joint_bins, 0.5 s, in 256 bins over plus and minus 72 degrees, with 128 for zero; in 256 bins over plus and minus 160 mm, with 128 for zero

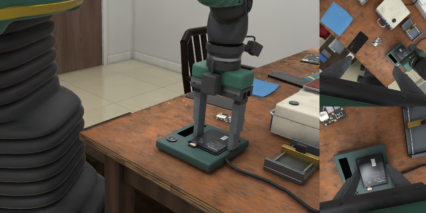R joints 28 86 64 91 -86 64 5, 522 -87 798, 1 0 -100, 83 -56 1, 72. L joints -6 25 6 91 -3 64 13, 513 110 1084, 0 0 -100, 0 -100 0, 110. Torso joints 686. Camera 491 -746 1121, -12 92 -38, 99 15 5

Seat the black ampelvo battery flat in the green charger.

128 126 129 129 130 129 128 160 128 128 128 128 128 128 128 255 128
